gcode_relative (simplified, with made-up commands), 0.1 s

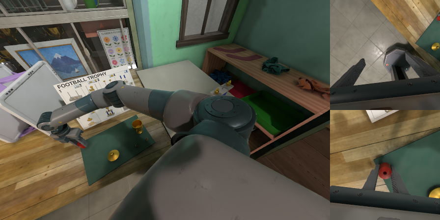R 690 5 30, -1 0 -100, -79 -62 0, 35. L 410 367 395, 0 0 -100, 37 -93 0, 128. Base. Head -55 50. Camera 100 -61 707, 37 -53 -76, -82 -57 0

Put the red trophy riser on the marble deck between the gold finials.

T1 G91 G1 X-1.3 Y-2.0 Z13.0 A0.0 B0.0 C0.0 S25.0
